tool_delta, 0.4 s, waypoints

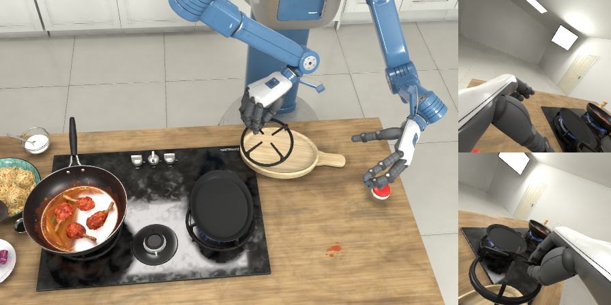R 139 1362 1143, -25 93 -28, -78 -37 -50, 0, tips 21 59 176, 30 73 178, 6 70 176, -18 73 172, -39 73 155. L 463 1306 984, -89 45 -9, -6 7 100, 136, tips 21 15 175, 30 -148 177, 6 -149 178, -18 -150 173, -40 -147 146. Camera 1549, 3 80 60, 100 -3 0

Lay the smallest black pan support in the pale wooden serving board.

R482413515503504489500t505524490i498482492m500496498r500499500l500500500 L500500499500500500500t500500500
